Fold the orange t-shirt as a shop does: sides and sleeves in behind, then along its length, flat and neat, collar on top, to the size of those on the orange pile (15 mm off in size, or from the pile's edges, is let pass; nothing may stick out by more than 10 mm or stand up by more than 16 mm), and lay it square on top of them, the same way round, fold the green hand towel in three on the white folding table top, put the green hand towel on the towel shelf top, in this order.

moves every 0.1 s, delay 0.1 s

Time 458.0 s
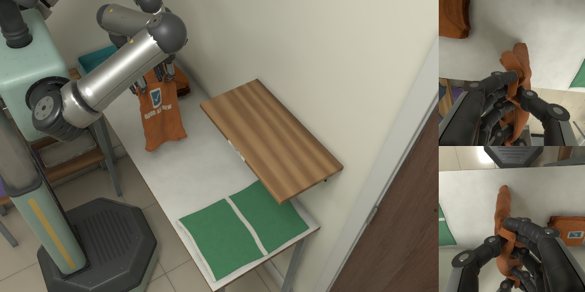C552 R437766517508600504445501583004t500487644i523499644m500509647r477498646e471666460 L458766532497600496555499417004t500510644i523498646m500489647r477501644e409671584

R506497486 L507497485
R507497483500500501500 L508496483500500501500
R509496482 L509496482
R509497481 L509497481500501501500
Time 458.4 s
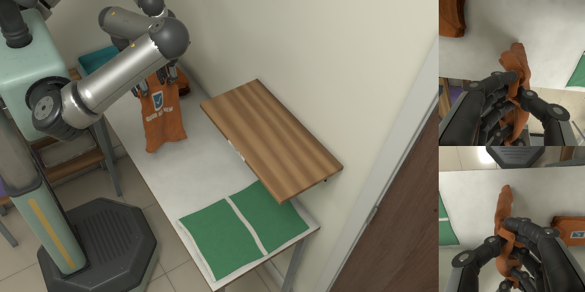C552 R439765512508600504445501583004t500487644i523499644m500509647r477498646e474666454 L460765526496600496555499417003t500510644i523498646m500489647r477501644e412671579

R509497481500501501500 L510497480
R509498480 L510498479
R510498479 L510498479
R510499479e503500473 L510499479499500501500e509497476
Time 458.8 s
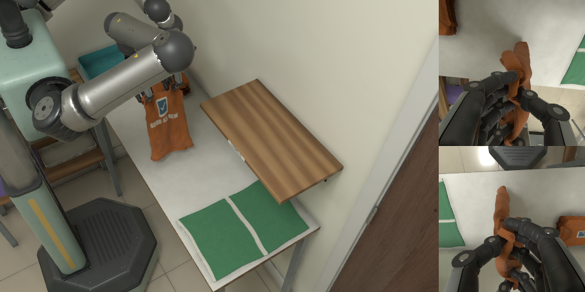C552 R444764504506600504446500584004t500487644i523499644m500509647r477498646e477667443 L465764518495600497555500416003t500510644i523498646m500489647r477501644e417671570

R510500479e499495473 L510499479e507493473
R509500479499500500500e496491474 L510499479
R509500480e498496474 L509500480500500499500
R508500482e501503476 L508501482
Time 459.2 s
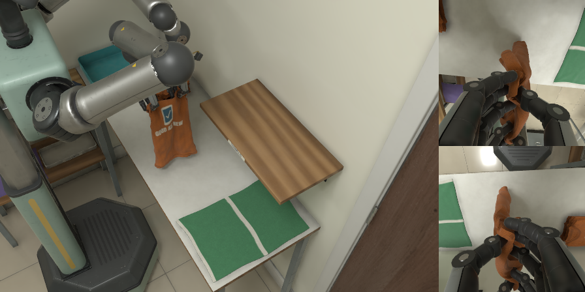C552 R449764494506600504446500584004t500487644i523499644m500509647r477498646e476665431 L470764508493600496555500416003t500510644i523498646m500489647r477501644e420670559

R508501484e503506479 L508501484
R507501485e502505480 L508501485
R506502487e502505482 L506502487
R504501489500500500500e500505485 L504501489
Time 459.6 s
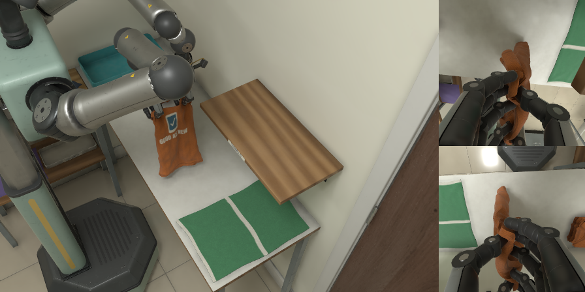C552 R453764487506600504446500584004t500487644i523499644m500509647r477498646e476666421 L474764501494600496555500416003t500510644i523498646m500489647r477501644e423671551

R501500494 L501500494
hold
hold
hold
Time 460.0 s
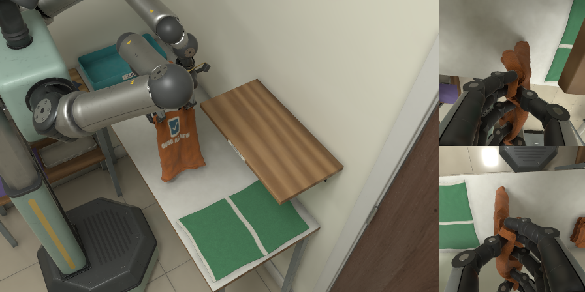C552 R454765483506600504446500584004t500487644i523499644m500509647r477498646e476668417 L476765497494600496555500416003t500510644i523498646m500489647r477501644e424672548

hold
hold
R498499500
R497499501 L498499501
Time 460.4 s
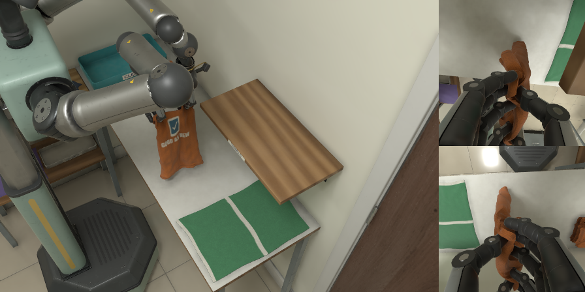C552 R454765484506600504446500584004t500487644i523499644m500509647r477498646e476668417 L476765498494600496555500416003t500510644i523498646m500489647r477501644e424672548

hold
hold
hold
hold
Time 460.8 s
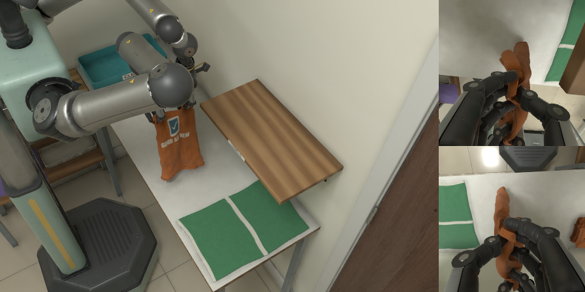C552 R454765484506600504446500584004t500487644i523499644m500509647r477498646e476667417 L476765498494600496555500416003t500510644i523498646m500489647r477501644e424672548

hold
R495504505 L495503505
R492508510 L492508510
R491510513 L492511513
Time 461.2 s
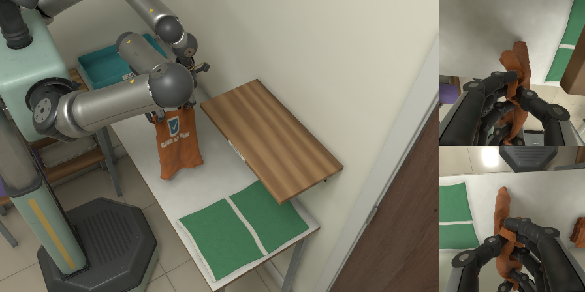C552 R454766484506600504446500584004t500487644i523499644m500509647r477498646e477668419 L475766498494600496555500416003t500510644i523498646m500489647r477501644e424672549

R491511513 L491511513
R491512512 L490512513
R490513512 L490513513
R490513513 L490514513
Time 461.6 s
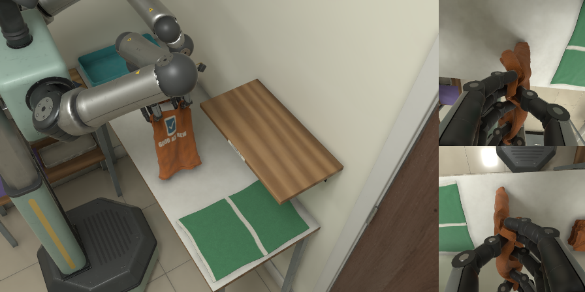C552 R450771490506600504446500584004t500487644i523499644m500509647r477498646e479669428 L472771504494600496555500416003t500510644i523498646m500489647r477501644e424675556

R489514515 L489514514
R489515516e502507527 L489515516
R489516516e501507527 L489516516
R488517516 L488518516
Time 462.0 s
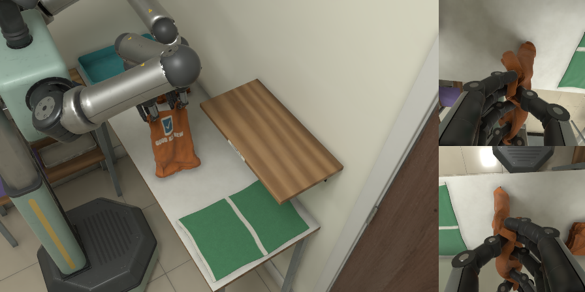C552 R446778496506600504446500584004t500487644i523499644m500509647r477498646e480672440 L468778510494600496554500416003t500510644i523498646m500489647r477501644e423677563

R488517516 L488518517
R488518516 L488518517
R488518516 L488518516
R488518517 L488519517
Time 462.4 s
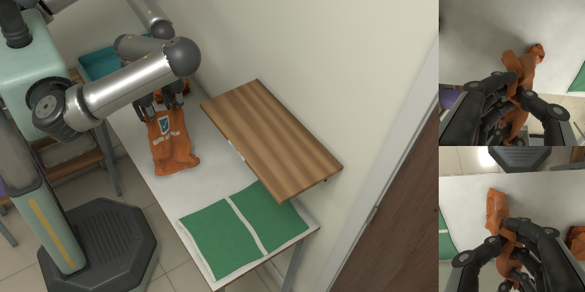C552 R442786503506600503446500584004t500487644i523499644m500509647r477498646e480677453 L464786517494600496554500416003t500510644i523498646m500489647r477501644e422681570

R488519517 L488519517501500500500
R488520517 L488519517
R488520517 L488520517
R488520517e493515524 L487521518
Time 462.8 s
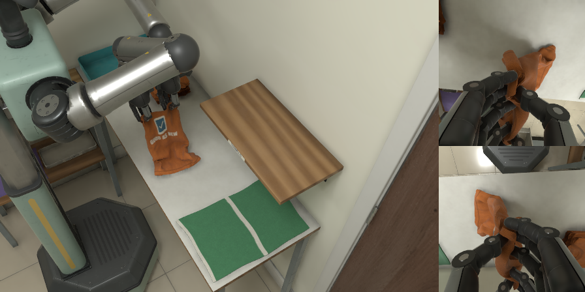C552 R438793510506600503446500584004t500487644i523499644m500509647r477498646e478684465 L459793523494600496554500416003t500510644i523498646m500489647r477501644e420686576

R488520516 L487520517
R488520516 L488520517
R488520516 L488521516e495509512
R488520516 L488521517
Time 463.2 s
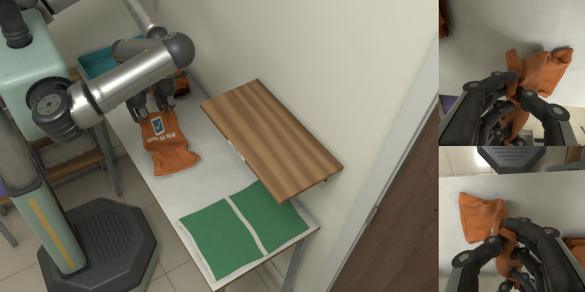C552 R433803517506600503446500584004t500487644i523499644m500509647r477498646e475692476 L454802531494600496554500416003t500510644i523498646m500489647r477501644e418691582

R488520516 L488521516
R489519516 L489520516
R489520516 L488519516
R488519516 L488519516
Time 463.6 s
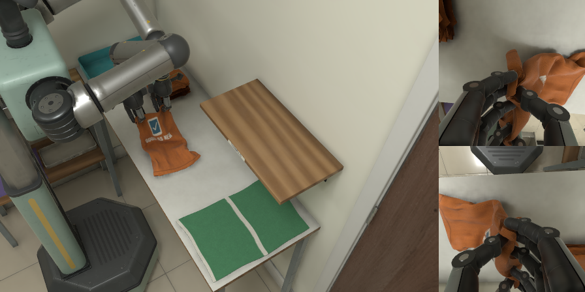C552 R428813526506600503446500584004t500487644i523499644m500509647r477498646e471700484 L449813540494600496554500416003t500510644i523498646m500489647r477501644e415695587

R488518516 L489519516
R489518515 L489518516e492516512
R489518515 L489517516e489521515
R490517515e492526508 L489517515e488519516
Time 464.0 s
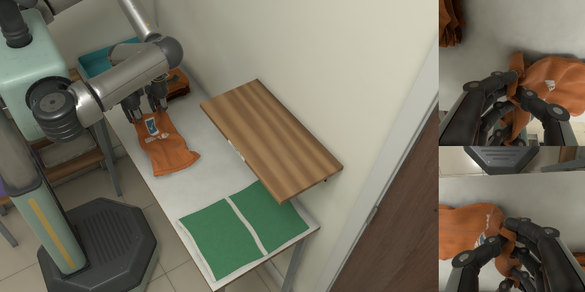C552 R423821533506600503446500584004t500487644i523499644m500509647r477498646e465707492 L444821547494600496554500416003t500510644i523498646m500489647r477501644e412701593

R490515515e494532504 L489516515e488518513
R490515513e492531504 L489516515e487520515
R490514513 L489515514e485523514
R490514512 L490514513e487521511
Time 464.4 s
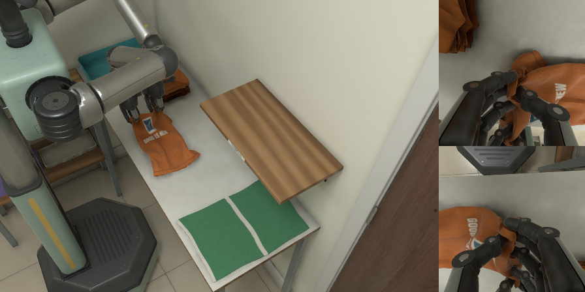C552 R418829540506600503446500584004t500487644i523499644m500509647r477498646e461719495 L440829554494600496554500416003t500510644i523498646m500489647r477501644e406709600

R490514513e488518507 L490513513501500500500e488515509
R492512512e490521503 L491511512e491510507
R492511510e490517504 L492511511e489512506
R493510509e489512505 L493511509e487515508
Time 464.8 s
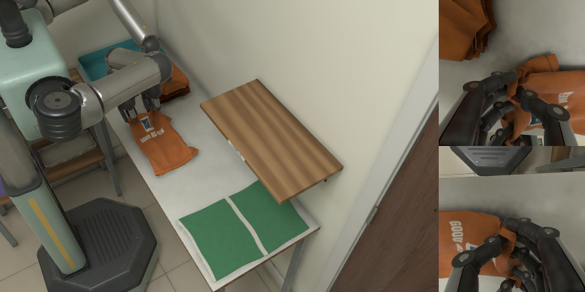C552 R414835546506600503446500584004t500487644i523499644m500509647r477498646e456727498 L436835560494600496554500416003t500510644i523498646m500489647r477501644e401716604

R493509509e490513504 L493509509e489512506
R496505505e494508502 L495505506
R498501501e498504500
hold
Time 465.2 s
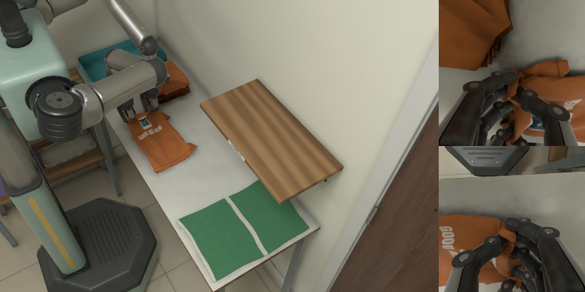C552 R412839550506600503446500584004t500487644i523499644m500509647r477498646e452732500 L434839564494600496554500416003t500510644i523498646m500489647r477501644e396720607

hold
hold
hold
hold
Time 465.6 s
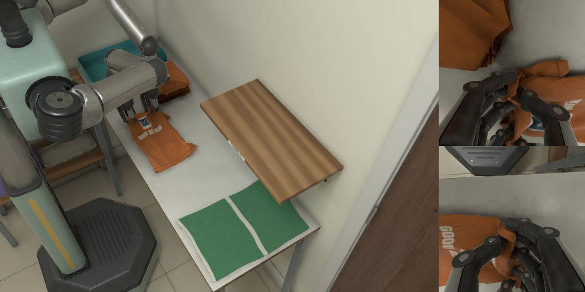C552 R412839550506600504446500584004t500487644i523499644m500509647r477498646e452732500 L434839564494600496554500416003t500510644i523498646m500489647r477501644e396720607

L500499498
hold
hold
hold
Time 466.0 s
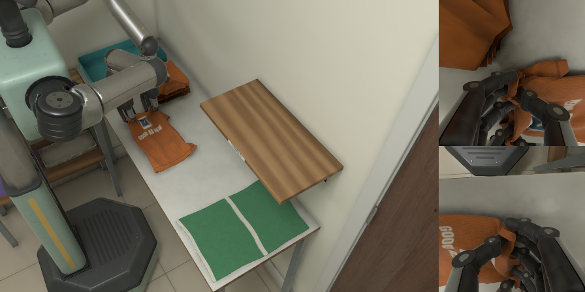C552 R412839550506600504446500584004t500487644i523499644m500509647r477498646e452732500 L434839564494600496554500416003t500510644i523498646m500489647r477501644e397720607

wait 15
R500501499 L500501499
R500502499 L500503499
R499503499 L499504499
R499504499500500501500 L499503499501500499500
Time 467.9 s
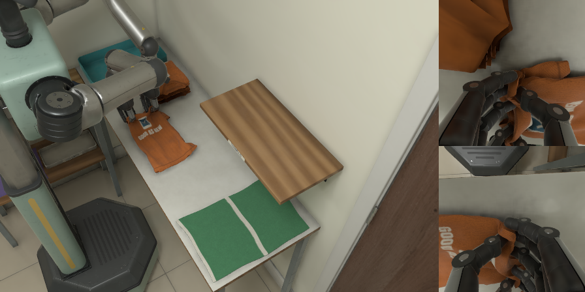C552 R412840550506600504446500584004t500487644i523499644m500509647r477498646e452733500 L434840564494600496554500416003t500510644i523498646m500489647r477501644e397721606

R500504499 L499503500
R500503499e500507498 L499503500
Re499506499
hold
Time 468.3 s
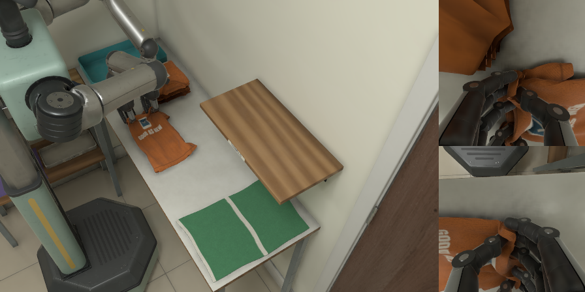C552 R412841550505600504446500584004t500487644i523499644m500509647r477498645e452734499 L434841564495600497554500416004t500510644i523498646m500489647r477501644e397722606

hold
hold
hold
hold
hold
R500500499
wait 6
R498500500t500508497i500502501m500494497r500500499 L498500501t500493497i500501499m500507497r500497500
R496500504t500493500i500518504m500509500r500516502 L496500504t500508501i500485502m500492500r500482503
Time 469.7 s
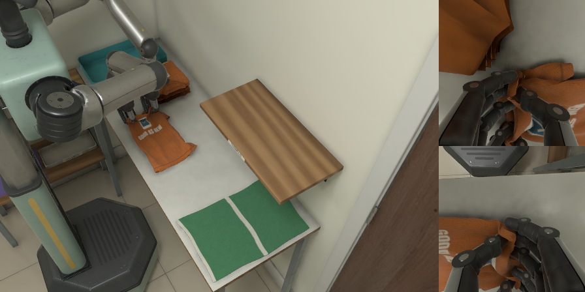C552 R412841550505600504446500584004t500487644i523499644m500509647r477498646e451735499 L434841564495600497554500416004t500510644i523498646m500489647r477501644e397722606

R495500505t500477501i500528503m500520500r500533502 L495501505t500525502i500469502m500479500r500465503
R496500504t500472501i500531502m500525500r500535501 L496500504t500528501i500466500m500473499r500464501
R498499502t500476500i500521500m500520500 L497500502t500530500i500475499m500478499r500475500
R499499501t500487500i500517499m500515499r500515499 L498500502t500525498
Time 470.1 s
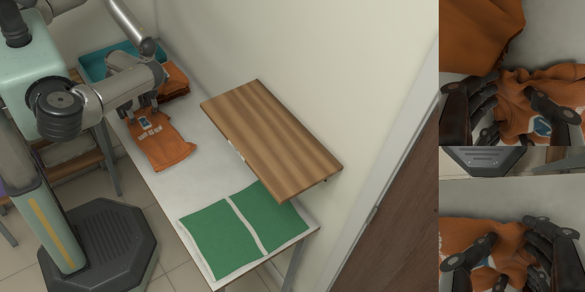C552 R410842553505600503446500584044t500467645i523527648m500529648r477529648e449735500 L432841566495600497554500416044t500530645i523468647m500468647r477468647e395722608

R499499502m500509499 L498500502t500519498r500495500
R498499502 L498499501t500513498
R497499502 L498499501t500507499
R497499501 L498500502t500502500
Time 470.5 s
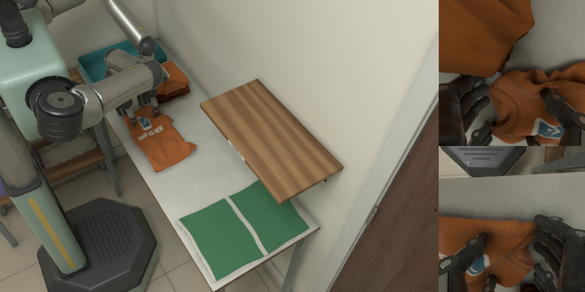C552 R410842554505600504446500584064t500458645i523539647m500540647r477539647e448735501 L431842567495600497554500416073t500551643i523460647m500460646r477461647e394722608

R498500501 L498500502t500499501
R499500501 L498500501t500496501
R498500502 L498500501t500494501
R498500502 L497501502t500493501
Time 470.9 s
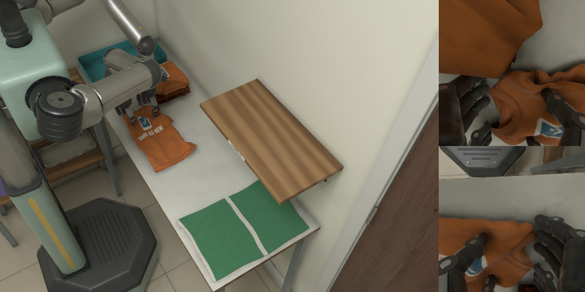C552 R409842555505600504446500584065t500458645i523540647m500540647r477540647e447736502 L431842568495600497554500416073t500550644i523460647m500460646r477461647e393722609

R498500501 L497500502t500492501
R498499501 L498500502t500492501
R497500502 L498501502t500493501
R498500502 L497501502t500494500
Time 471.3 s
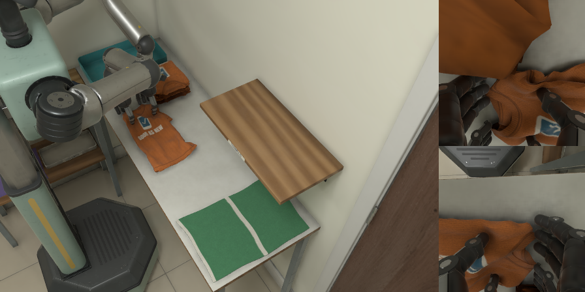C552 R408842556505600504446500584065t500458645i523540647m500540647r477540647e446736503 L430842570495600496554500416067t500544645i523460647m500460646r477461647e392721610

R498500501 L497500502t500494500
Rt500501500
R499500500 L499501500
Rt500501499 L499501500
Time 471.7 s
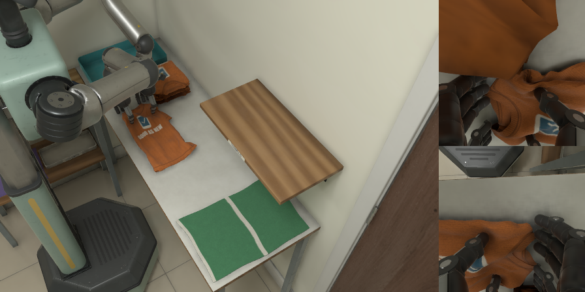C552 R408842557505600504446500584065t500458645i523540647m500540647r477540647e445736503 L429842570495600496554499416063t500541645i523460647m500460646r477461647e391721610

hold
R500500499 L499500500
Lt500498500
hold
R500500499 L499501499
Lt500499500
hold
Rt500500501
hold
Lt500500501
hold
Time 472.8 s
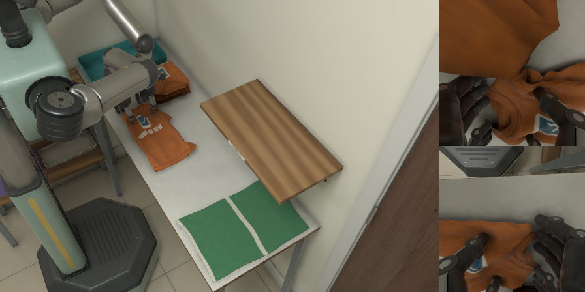C552 R408843557505600504446500584065t500458645i523540647m500540647r477540647e444736503 L429842571495600496554499416063t500540645i523460647m500460646r477461647e391721610

Re501516493
R500496499t500503500i500496500m500496500r500496500 L499497499t500496500i500503500m500504500r500504500
R500490498t500505500i500495500m500495500r500495500 L499491499t500495499i500505500m500505500r500505500
R500483498i500495500m500495500r500495500 L500485498i500505500m500505500r500505500
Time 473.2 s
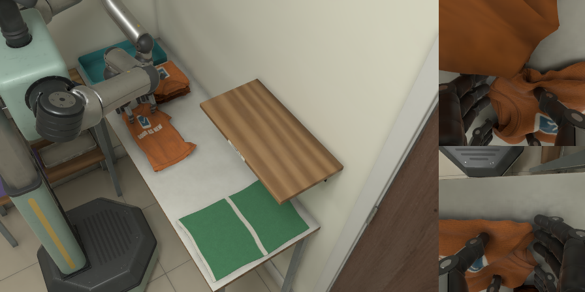C552 R408842557505600504446500584062t500459645i523538647m500539647r477538647e445740501 L429841571495600496554500416061t500540645i523461647m500461646r477462647e390721611

R500481497t500502500i500499500m500499500r500499500 L499482498i500501500m500501500r500501500
R500480497t500508499i500496500m500496500r500496500 L499481498501499500500t500493499i500503500m500504500r500504500
R501480496t500501500i500499500m500499500r500499500 L499481498t500499500i500501500m500501500r500501500
R502481496499499500500t500503500i500498500m500498500r500498500e505487501 L499482498501499500500t500495500i500504500m500503500r500504500
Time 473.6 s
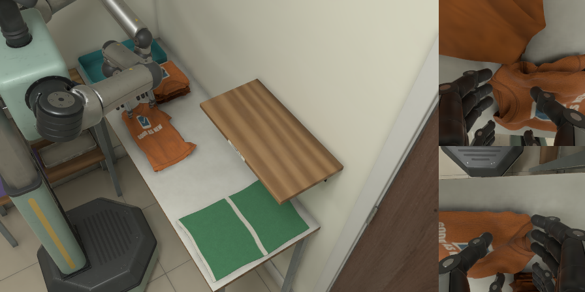C552 R408835557505600504446500584055t500463645i523535647m500535647r477535647e448736501 L429835570495600497555500416053t500535644i523464647m500465647r477465647e389717612

R502484495499496500500t500499500i500500499r500501500e505481503 L499484498501498500500t500502501i500501500m500501500r500499500
R504485493499493500500i500500499e508480501 L498485498501496499500r500499500
R506486489499491500500i500501500e512485496 L498486498500493499500
R509486485499489501500i500500501e516485492 L498487497500492500500m500499500
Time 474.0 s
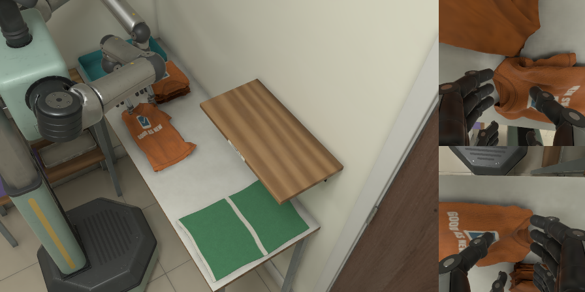C552 R410827554505600503439501580052t500465645i523534646m500534647r477534647e451729501 L428827570496600498559501419051t500535645i523466647m500467647r477466647e388713613

R512486481499487501500e518478491 L498487496501491500500
R514487477499486501500e520477488 L497487496501491499500
R515488475498487501500e521484484 L497487496501491499500
R516489474498487501500e522488481 L496488496501490499500
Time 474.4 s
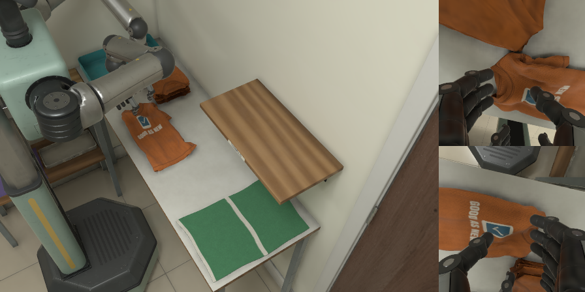C552 R415821546503600502425501566052t500464645i523534647m500534647r477534647e459721497 L427821569497600498569501428052t500535645i523466647m500466647r477466647e386710614

R517490473498486501500e522489479 L496490496501490499500
R517491473499485501500e520488480 L496491496501490499500
R516493475499485501500 L496493496501490499500
R514495478498486501500 L496495496501489500500
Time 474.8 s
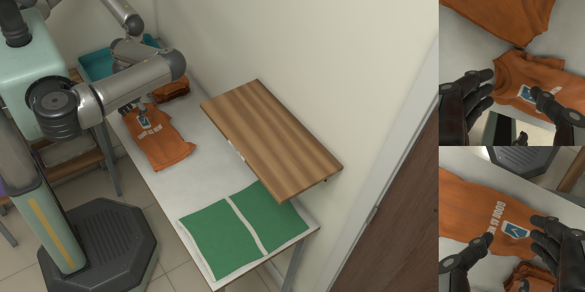C552 R422817535501600501413500549052t500464645i523534647m500534647r477534647e468715488 L426818568499600500579500439052t500535645i523466647m500466647r477466647e384709615

R513495481499487501500 L497495496501487500500
R512497483499487500500 L496497495501486500500
R511497483500487500500 L496498495500485500500
R511497483500487500500 L496498495500485500500
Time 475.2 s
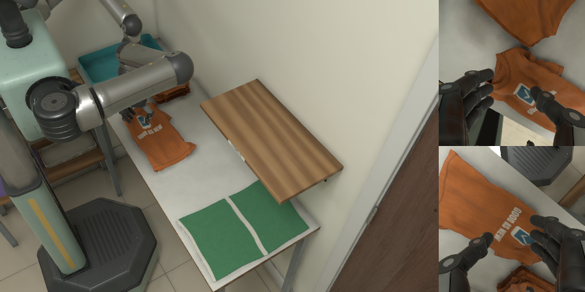C552 R428816527500600500404500530052t500464645i523534647m500534647r477534647e474712481 L425816567500600501590501456052t500535645i523466647m500466647r477466647e383709615

R511498484500487500500 L496497495500485500500e500500499
R511498485499487500500 L496497495500485500500e501499499
R511498485500487500500 L496498495500485500500e501499499
R510498485500488500500 L496498495500485500500
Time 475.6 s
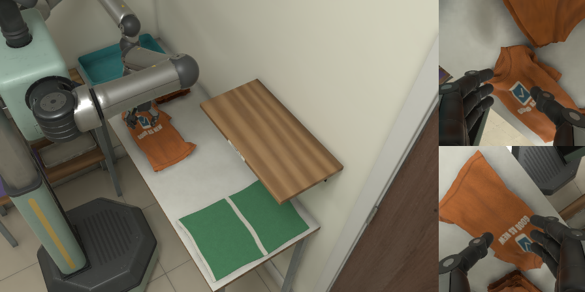C552 R433815520500600500401500510052t500464645i523534647m500534647r477534647e478709474 L423815565499600500598501478052t500535645i523466647m500466647r477466647e383709615

R510498486500488500500 L496497495500485500500
R510498487500488500500 L496498495500486500500
R509498488500488500500 L496499495500486500500
R509498489500489500500e506500486 L497498495500486500500
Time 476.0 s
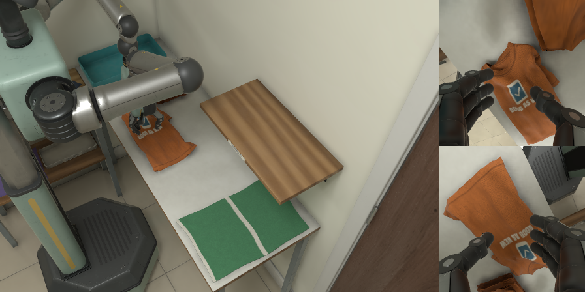C552 R437814515500600500400500492052t500464645i523534647m500534647r477534647e481707468 L421815564500600500600500500052t500535645i523466647m500466647r477466647e383710616

R509498489500489500500e505500487 L497498495500487500500
R508499490500489500500e504499489 L497499494501487500500
R507499491500489499500 L496499494501487500500
R506499491500490500500 L496499495500488500500
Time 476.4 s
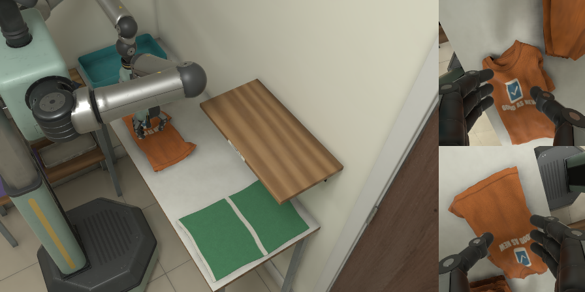C552 R441814511500600500403500475052t500464645i523534647m500534647r477534647e483706462 L420815562500600501598500520052t500535645i523466647m500466647r477466647e383710615

R506499492500490500500 L497498496500489500500
R506499493500491500500 L497499495500489500500
R505499494500491500500 L497499495500490500500
R504499495500492500500 L497499496500491500500
